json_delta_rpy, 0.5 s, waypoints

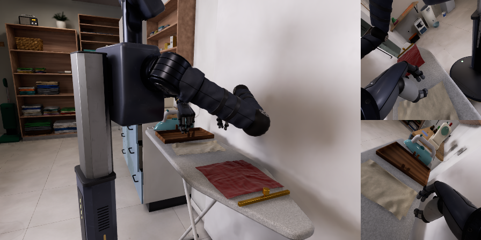R 545 -32 1006, 0 0 -100, 27 96 0, 27, tips 15 26 124, 24 68 126, 6 68 125, -10 40 66, -21 39 60. L 319 30 1007, 0 0 -100, 27 96 0, 26, tips 15 -26 124, 23 -67 125, 6 -68 125, -10 -40 66, -21 -39 60. Base. Camera -295 -763 1289, 59 78 -23, 80 -60 3

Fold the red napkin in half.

{"right": {"position": {"x": -10.0, "y": -29.9, "z": -5.7}, "rotation": {"roll": -0.1, "pitch": 0.0, "yaw": 0.5}, "grip": 0.62, "thumb": {"thumb_x": 0.0, "thumb_y": -16.0, "thumb_z": 0.0}, "index": {"index_x": 0.0, "index_y": 17.0, "index_z": 0.0}, "middle": {"middle_x": 0.0, "middle_y": 17.0, "middle_z": 0.0}, "ring": {"ring_x": 0.0, "ring_y": 0.0, "ring_z": 0.1}, "little": {"little_x": 0.2, "little_y": -0.5, "little_z": -0.8}}, "left": {"position": {"x": -7.4, "y": -31.9, "z": -4.8}, "grip": 0.62, "thumb": {"thumb_x": 0.0, "thumb_y": 17.0, "thumb_z": 0.0}, "index": {"index_x": 0.0, "index_y": -17.0, "index_z": 0.0}, "middle": {"middle_x": 0.0, "middle_y": -17.0, "middle_z": 0.0}, "ring": {"ring_x": 0.0, "ring_y": 0.1, "ring_z": -0.4}, "little": {"little_x": 0.5, "little_y": -0.1, "little_z": -0.7}}}
